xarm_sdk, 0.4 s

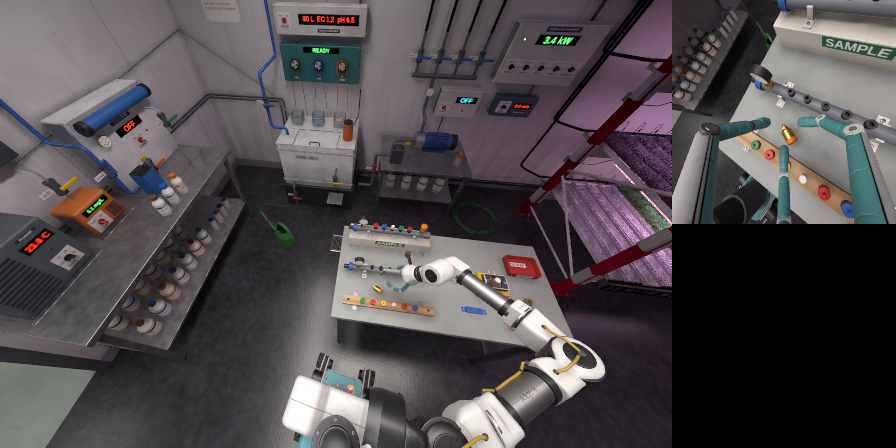R 531 -79 150, 20 49 -85, 11 -87 -48, 47, tips 0 -30 200, 26 15 199, -25 15 200. Base. Camera 50 13 1118, 58 18 -80, 30 -96 -1
arm.set_servo_cartesian([530.7, -79.2, 149.5, -150.8, -13.1, 0.2])
arm.set_gripper_position(228)
arm.move_thumb(0.0, -30.1, 199.7)
arm.move_index(26.0, 14.9, 199.3)
arm.move_middle(-25.5, 14.9, 199.7)
base.move(0.0, 0.0, 0.0)

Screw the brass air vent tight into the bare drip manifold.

arm.set_servo_cartesian([522.1, -96.2, 109.9, -160.9, -36.1, 38.2])
arm.set_gripper_position(229)
arm.move_thumb(0.0, -30.3, 199.7)
arm.move_index(25.9, 15.7, 199.5)
arm.move_middle(-25.8, 15.0, 199.8)
base.move(0.0, -0.1, 0.0)
